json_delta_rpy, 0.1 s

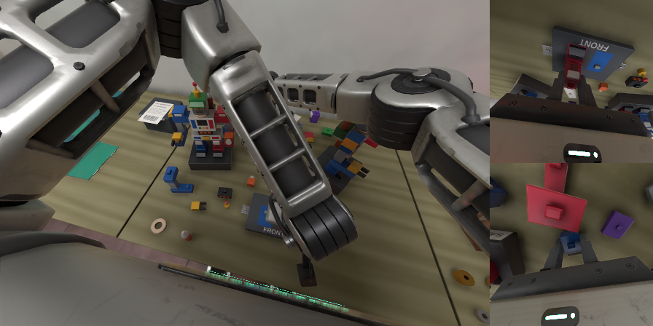R 521 48 17, 1 0 -100, 55 -84 1, 31. L 272 -60 67, 42 -3 -91, 5 100 0, 25. Base. Head 12 54. Camera 110 16 455, 58 12 -81, 21 -98 0

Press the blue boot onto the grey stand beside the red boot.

{"right": {"position": {"x": 0.3, "y": 0.0, "z": 9.0}, "grip": 0.00}, "left": {"position": {"x": 0.3, "y": -0.9, "z": 4.9}, "grip": 0.01}}
